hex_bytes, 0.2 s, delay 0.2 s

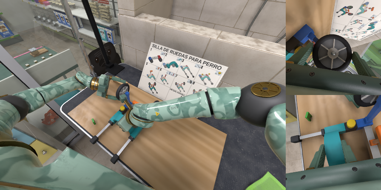R -97 510 272, -48 81 35, 59 0 81, 39. L -118 479 431, 95 29 -8, 30 -87 39, 98. Base. Head 22 50. Camera 599, 0 77 64, 100 0 0

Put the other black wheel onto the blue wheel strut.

800800800800800800BB87F67FD805800800800334800800800800800
